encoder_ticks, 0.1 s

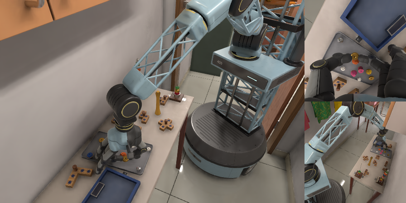R joints -20 54 -18 76 16 48 19, 880 133 728, 8 -3 -100, 94 -32 9, 15, tips 0 -21 158, 30 101 173, 0 17 160, -30 100 173. Torso joints 348. Base. Camera 1022 551 1357, -42 -65 -63, -84 55 -1
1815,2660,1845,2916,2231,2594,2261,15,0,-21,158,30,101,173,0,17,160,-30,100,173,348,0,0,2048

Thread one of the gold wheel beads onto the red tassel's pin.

1813,2598,1842,2996,2224,2576,2246,0,0,-19,157,30,100,173,0,12,158,-30,100,173,348,0,0,2048
